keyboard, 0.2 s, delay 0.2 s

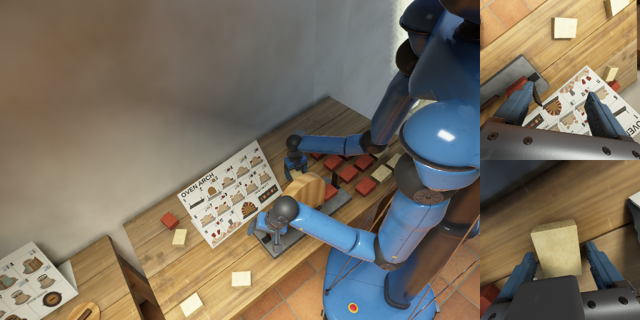R 85 1170 906, 0 100 0, -95 0 -31, 78. L -79 943 483, -40 91 14, -90 -42 12, 78. Base. Camera 1194, -12 74 66, 99 16 0

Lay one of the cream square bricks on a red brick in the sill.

R> x35
